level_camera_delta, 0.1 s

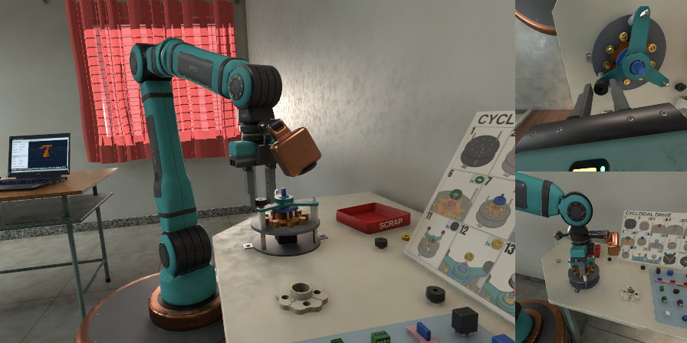R -3 168 653, -1 100 0, 93 1 37, 32. Camera 282, -1 17 99, 100 6 0

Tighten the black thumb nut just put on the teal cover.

R500500501500431499500
